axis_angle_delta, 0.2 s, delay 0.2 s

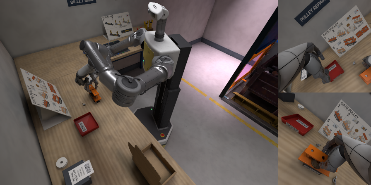R 567 -12 98, 0 0 -100, 93 37 0, 32, tips 14 25 134, 26 73 135, 7 73 135, -11 44 64. L 571 159 318, 0 0 -100, -96 -26 0, 22, tips 15 -24 122, 17 -77 124, 7 -47 80, -11 -43 72. Base. Camera 461 879 938, -22 -66 -72, -96 27 4

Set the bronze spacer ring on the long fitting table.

right position: 2.0 -1.6 4.1; rotation: 0.31 -0.57 0.77 0.1; gripper: 1.7; thumb: 0.1 2.4 -0.6; index: -0.2 -1.3 -0.4; middle: -0.1 -1.3 -0.4; ring: 0.0 0.1 -0.3
left position: 0.0 -0.9 -1.1; gripper: 2.2; thumb: 0.0 0.0 0.0; index: 0.0 0.0 0.0; middle: 0.0 0.0 0.0; ring: 0.0 0.0 0.0
base: 0.0 0.0 0.0
